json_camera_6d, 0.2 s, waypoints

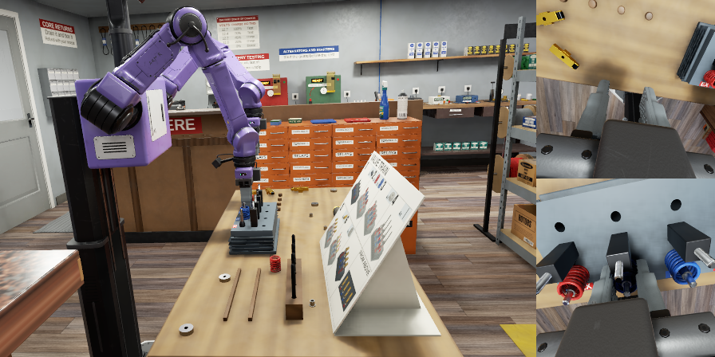R -65 80 1196, 5 97 24, -6 25 -97, 26. L -47 -99 1402, 5 97 24, -7 25 -97, 38. Base. Camera 474, -5 -97 -25
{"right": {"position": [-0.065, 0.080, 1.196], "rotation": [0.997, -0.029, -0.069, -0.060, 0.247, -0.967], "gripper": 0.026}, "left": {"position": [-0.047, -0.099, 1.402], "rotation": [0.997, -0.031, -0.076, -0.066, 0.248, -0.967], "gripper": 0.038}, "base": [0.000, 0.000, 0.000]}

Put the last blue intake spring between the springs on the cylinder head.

{"right": {"position": [-0.065, 0.081, 1.196], "rotation": [0.997, -0.036, -0.071, -0.060, 0.243, -0.968], "gripper": 0.041}, "left": {"position": [-0.047, -0.099, 1.402], "rotation": [0.997, -0.031, -0.076, -0.066, 0.248, -0.966], "gripper": 0.038}, "base": [0.000, 0.000, 0.000]}
